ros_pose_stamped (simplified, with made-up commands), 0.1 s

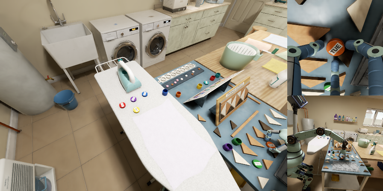R 604 -211 22, -1 0 -100, -68 -73 0, 48, tips 0 -32 147, 27 16 146, -28 16 146. Base. Camera 38 256 665, 51 38 -77, 60 -80 0
pose: {position: {x: 0.6040, y: -0.2112, z: 0.0221}, orientation: {x: 0.931, y: -0.364, z: -0.003, w: 0.001}}
gripper: {position: 0.0476}
thumb: {thumb_x: 0.0000, thumb_y: -0.0322, thumb_z: 0.1467}
index: {index_x: 0.0271, index_y: 0.0157, index_z: 0.1465}
middle: {middle_x: -0.0276, middle_y: 0.0159, middle_z: 0.1464}
base: {forward: 0.0000, left: 0.0000, turn_left: 0.000}

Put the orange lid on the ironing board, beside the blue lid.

pose: {position: {x: 0.6039, y: -0.2107, z: 0.0151}, orientation: {x: 0.931, y: -0.364, z: -0.003, w: 0.001}}
gripper: {position: 0.0477}
thumb: {thumb_x: 0.0000, thumb_y: -0.0322, thumb_z: 0.1468}
index: {index_x: 0.0273, index_y: 0.0159, index_z: 0.1465}
middle: {middle_x: -0.0280, middle_y: 0.0163, middle_z: 0.1464}
